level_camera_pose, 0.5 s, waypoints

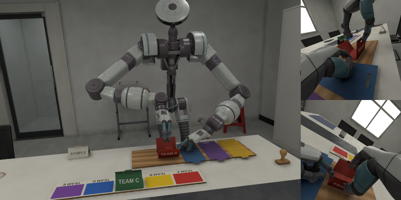R 72 463 1080, -1 97 -26, -3 -26 -97, 55, tips 22 21 153, 30 97 155, 6 97 155. L 185 571 1095, -44 90 5, 66 28 70, 0, tips 44 -96 117, 41 -137 149, 7 -50 81. Base. Camera 564, -1 21 98, 100 6 0
R518616520499597474497474403055t500500500i500500500m500500500 L546643524456590505566528570000t500500500i500500500m500500500 B500500500

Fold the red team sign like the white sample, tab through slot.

R509616504501599486507486401057t499498500 L546645524459591508567524570000i496513504
